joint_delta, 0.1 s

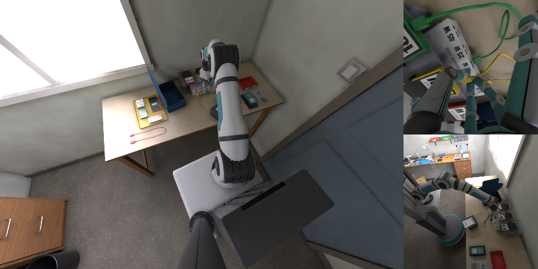R joints 20 57 67 -1 48 -115, 730 -242 953, 13 -6 -99, -10 99 -8, 12, tips 0 -15 147, 109 -35 132, 7 11 146, -9 11 147, -110 -36 131. Torso joints 766. Base. Camera 1 157 1692, 41 -20 -89, -44 -90 0

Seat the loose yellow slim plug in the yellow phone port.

R501524462499513500497t500502499i500500500m500499500r501499500 B500500500
